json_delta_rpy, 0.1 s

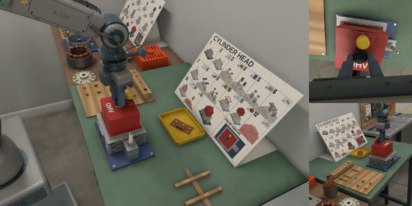R 440 -99 973, 0 -2 -100, 3 -100 2, 28. Base. Camera 188 -606 1454, 46 59 -66, 81 -58 5

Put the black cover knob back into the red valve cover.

{"arm": {"position": {"x": 0.4, "y": 0.9, "z": 0.0}, "rotation": {"roll": 0.2, "pitch": -0.2, "yaw": -11.8}, "grip": 0.13}}
